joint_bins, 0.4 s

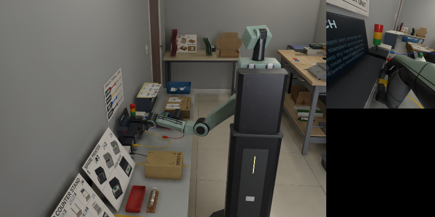R joints -79 39 60 -37 -66 89, 338 744 33, 5 45 -89, 100 5 8, 5, tips 18 38 128, 25 71 131, 8 54 76, -13 51 67. Torso joints 576. Base. Camera -1513 278 1059, 90 14 -40, 14 -99 -3

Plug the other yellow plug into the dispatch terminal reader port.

129 120 143 130 123 123 17 128 126 128 128 129 128 128 128 128 128 128 128 128 128 128 128
